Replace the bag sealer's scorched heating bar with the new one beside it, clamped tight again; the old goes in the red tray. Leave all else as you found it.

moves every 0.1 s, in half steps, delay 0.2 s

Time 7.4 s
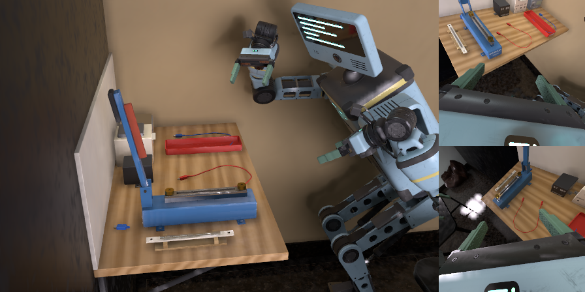C526 R525626626468563429413509548110e545659704 L577651540434559546559504580110e659679504

hold
B501501501
B505505503
B509509506
B514514509
B518519511
B522523514
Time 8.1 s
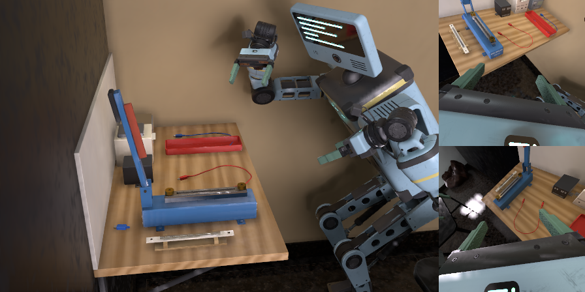C526 R523626623468563429412509547110e543659701 L576651538433559545558504581110e659679502

B526526516
B529529519
B531532520
B534535522
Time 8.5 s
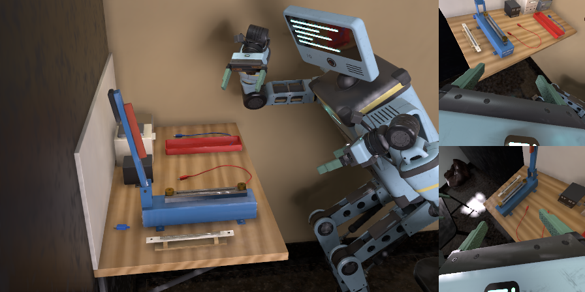C526 R515626604472563428410509543110e529659680 L572651522431559542555504584110e656679488

B535537523
B536538523
B537538523
B537538524
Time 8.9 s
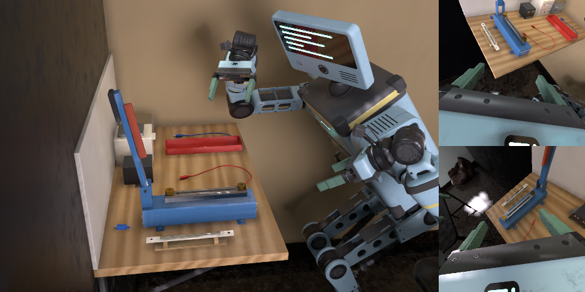C526 R505626578477563426408509537110e514659654 L567651499429560537549504587110e653679471

B536537524
B535536523
B533535521
B531532520
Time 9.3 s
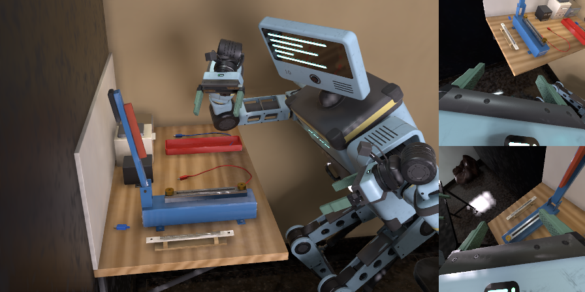C526 R496626549482563425405509530110e500659626 L564651475426559532542504590110e652679454

B528529518
B526526516
B522522514
B518518512
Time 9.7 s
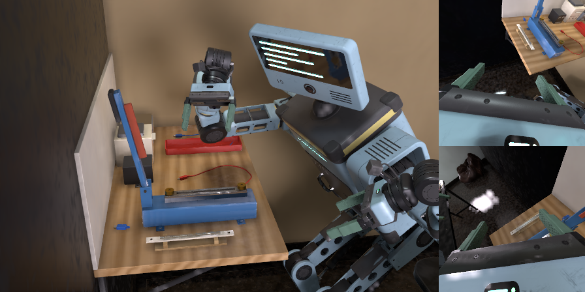C526 R490626525487563424404509525110e490659603 L562651455424559528537504593110e651679439

B513514509
B509510506
B505505503
hold
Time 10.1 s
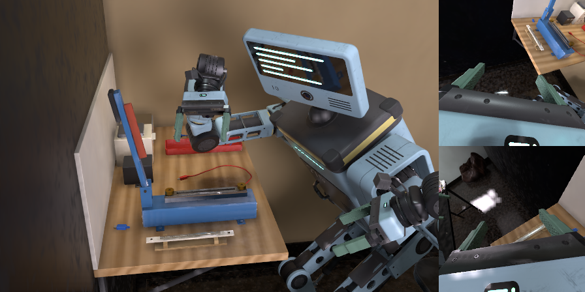C526 R488626511489563423403509521110e486659591 L562651444424559525534504594110e652679432

hold
hold
hold
hold
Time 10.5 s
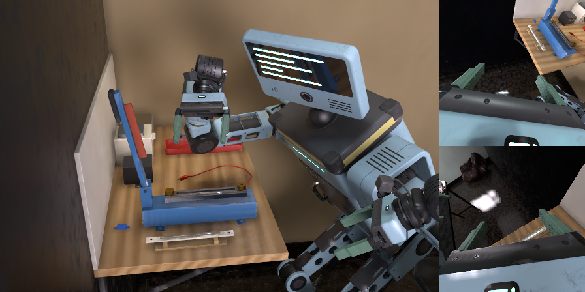C526 R488626510489563423403509521110e485659591 L562651443424559525534504594110e652679432

hold
hold
R500496500 L500496500
R502488499e498480514 L500488500e495494498
R503476501e495462524 L502478499e490488498
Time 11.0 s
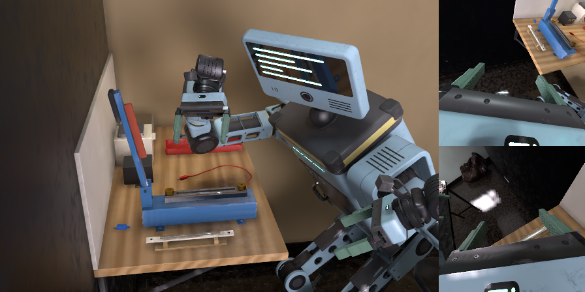C526 R488626510489563423403509521110e485658591 L562651443424559525534504594110e651679432

R501466502e498452525 L503468501e490478498
R501458502e501446522 L501458502500500500500e492466497
R500450500e502438519 L500450500e493456494
R500444500499500503500e503436516 L500446500e492454492
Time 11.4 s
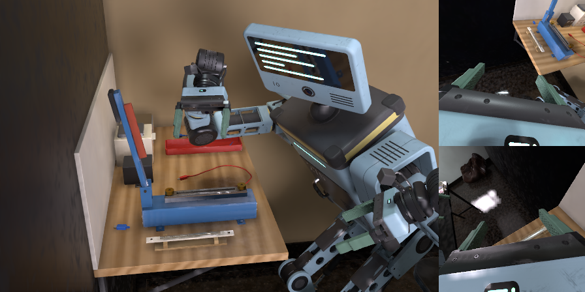C526 R488621510489563423403509521110e485651594 L562646443423559525534504594110e650676431

R500448500e504440514 L500448500e493456494
R500450500500500500500e505444511 L500450500e494456496
R500456500e505448511 L500456500e497460499
R500458500e505450511 L500456500499500503500e498460501
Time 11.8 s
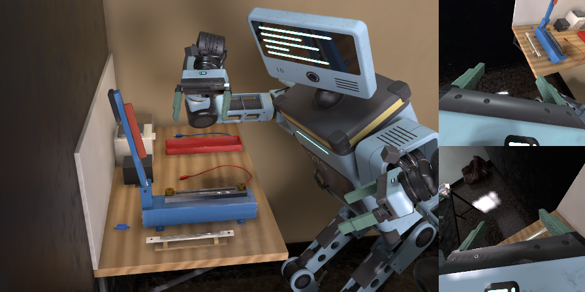C526 R488608510488563423403508521110e486635598 L562634443423559525534504594110e648663430

R500454500e505448511 L500452500e497458499
R501456502e505450511 L500456500e497458499
R501456502e505450511 L500458500e497458499
R500456500e507450510 L500458500e497460499
